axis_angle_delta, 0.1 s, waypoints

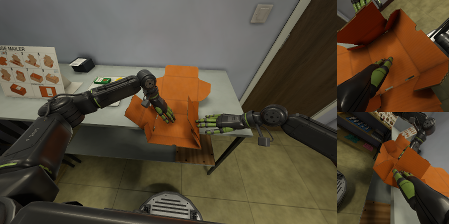R 409 -189 861, 2 8 -100, 31 95 9, 31, tips 56 104 74, 27 144 97, 4 156 97, -17 142 102, -40 121 88. L 487 120 855, -3 41 -91, -9 91 42, 30, tips 55 -104 74, 27 -143 97, 4 -154 100, -18 -145 97, -39 -121 88. Base. Head 6 49. Camera 100 7 1350, 66 7 -75, 10 -99 0

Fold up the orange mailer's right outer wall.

right position: -1.3 -1.3 0.0; rotation: -0.61 0.19 0.77 1.6; gripper: 3.0; thumb: 0.0 0.1 0.0; index: 0.0 -0.1 0.0; middle: 0.1 -0.1 0.1; ring: 0.0 0.3 -0.4; little: 0.0 -0.1 0.1
left position: -0.3 0.2 -0.5; rotation: 0.94 0.35 -0.02 2.3; gripper: 2.7; index: -0.1 0.0 -0.1; middle: 0.2 0.7 0.8; ring: 0.0 -0.1 0.0; little: 0.0 0.1 0.1
base: 0.0 0.0 0.0
